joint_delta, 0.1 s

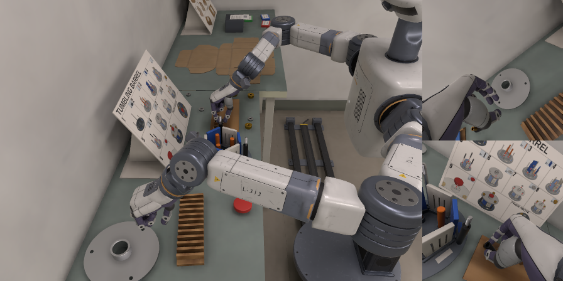R joints 87 46 -90 117 -127 71 -100, 548 -115 70, 0 15 -99, 100 1 0, 4, tips 15 32 124, 16 57 126, 6 44 64, -10 41 57, -22 41 51. L joints 114 61 -109 81 88 -59 21, 650 418 175, 0 0 -100, -100 0 0, 17, tips 15 -31 124, 24 -62 125, 6 -63 125, -10 -40 66, -21 -39 60. Torso joints 626. Base. Camera 455 856 771, 11 -77 -63, -99 -10 -5

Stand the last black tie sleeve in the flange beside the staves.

R472580533507538392479496t502514496i502485495m500500499r499501500l500500500 L500500500500499500500499t500500500i500500500m500501500r500500500l500500499 B500500500
